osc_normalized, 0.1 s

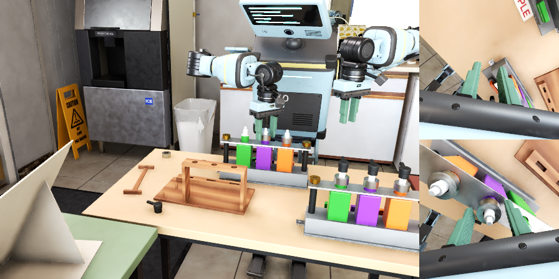R 533 -51 167, 0 0 -100, 72 -69 0, 48. L 559 200 252, 0 0 -100, 68 -73 0, 27. Base. Camera 1717 79 576, -91 -25 -34, -27 96 0

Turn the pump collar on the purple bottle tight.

[0.000, 0.000, 0.000, 0.000, 0.000, 0.000, 0.12, 0.000, 0.000, 0.000, 0.000, 0.000, 0.000, 0.51, 0.000, 0.000, 0.000]
